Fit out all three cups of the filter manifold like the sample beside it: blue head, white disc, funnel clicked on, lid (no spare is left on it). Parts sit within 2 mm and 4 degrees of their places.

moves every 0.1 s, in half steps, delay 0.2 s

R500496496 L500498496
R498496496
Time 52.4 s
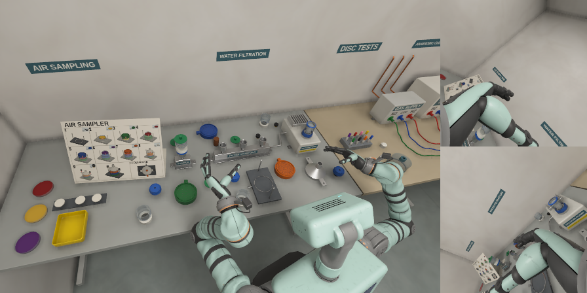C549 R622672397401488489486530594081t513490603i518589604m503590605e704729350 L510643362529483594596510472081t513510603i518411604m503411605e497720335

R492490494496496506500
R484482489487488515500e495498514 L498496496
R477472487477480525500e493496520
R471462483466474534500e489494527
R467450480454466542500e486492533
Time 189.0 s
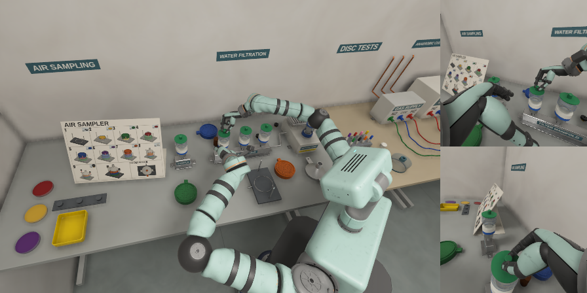C549 R517699452472584453415501553003t514527604i513548606m505538553e622671448 L521685407540570559583499444081t513511603i518411604m503411605e494662300

hold
R500500498t501507498i501493498
Rt500501500i500500501
Rt500499500i500501500
Rt500498500i500501499
R500500498t500498500i500502499
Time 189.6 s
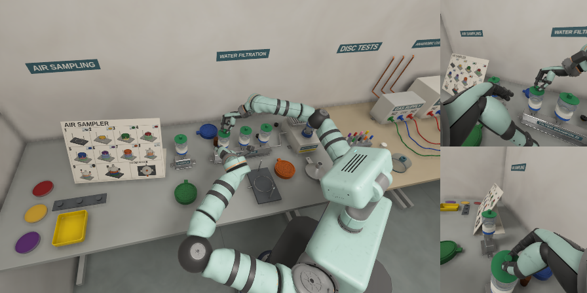C549 R517699452472584453415501553005t514526605i513550607m505538553e622671448 L521685407540570559583500444081t513511603i518411604m503411605e494662300

R502496498t500498500i500503500
R504476500t499492500i499512500m500499503
R508450506498500502500t499498500i499507500m500498503
R510428510496500504500t499494500i499507499m500500503
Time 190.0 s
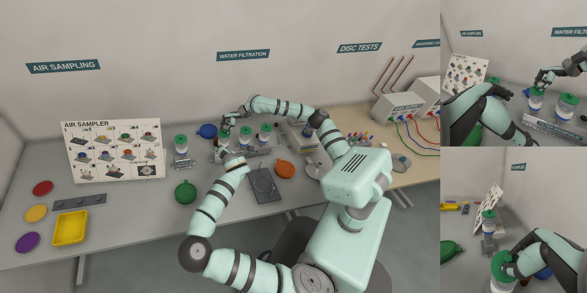C549 R517699452472584453415501553009t514524605i513551606m505538553e622671448 L521685407540570559583499444081t513511603i518411604m503411605e494662300

R511412513494500506500t500491500i500508500m500500506e496470494
R512404511490500506500t500485500i500513500e490466492
R510402510490500508500t500482500i500516500e482466491
R508400508490500508500t500481500i500518500m500500503
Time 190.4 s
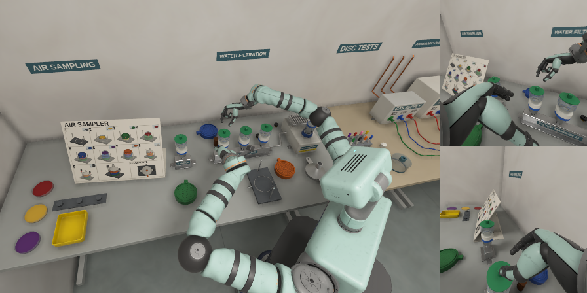C549 R519682455469581450415501553022t513515605i512562606m505537558e622664447 L521685407540570559583500444081t513511603i518411604m503411605e494662300

R508402508490500508500t500482498i500518498
R508408506492500508500i501514498
R506418504492500506500
R506434502494502506500
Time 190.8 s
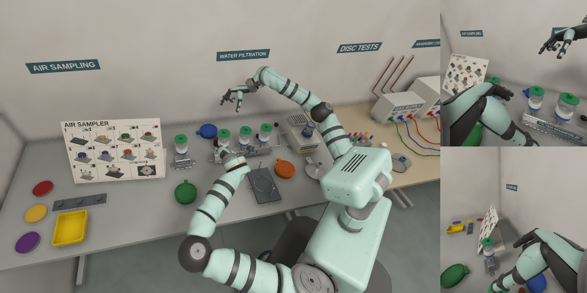C549 R520661457465575443415501553055t513493604i512584605m505537562e618657444 L521685407540571559583499444081t513511603i518411604m503411605e494662300

R504454500496500504500
R504474500498500502500
hold
hold
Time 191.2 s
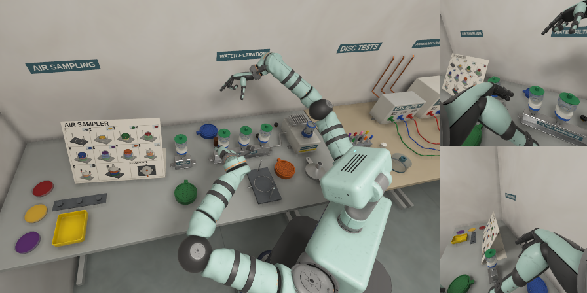C549 R521648459463571440415500553061t513490603i513590604m505537562e615653442 L521685407540570559583500444081t513511603i518411604m503411605e494662300

hold
hold
hold
hold
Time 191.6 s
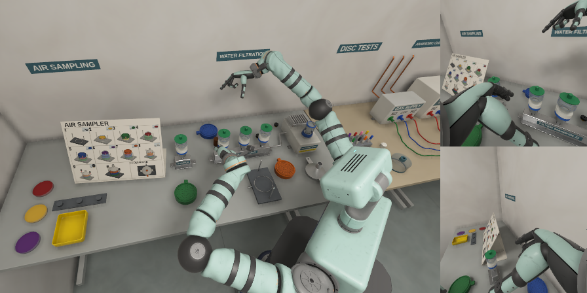C549 R521648459462571440415500553061t513489603i513590604m505537562e615653442 L521685407540571559583499444081t513511603i518411604m503411605e494662300

hold
hold
hold
hold
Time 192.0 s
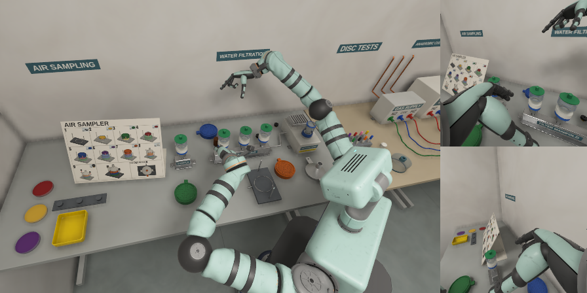C549 R521648459462571440415500553061t513489603i513590604m505537562e615653442 L521685407540570559583499444081t513511603i518411604m503411605e494662300

done
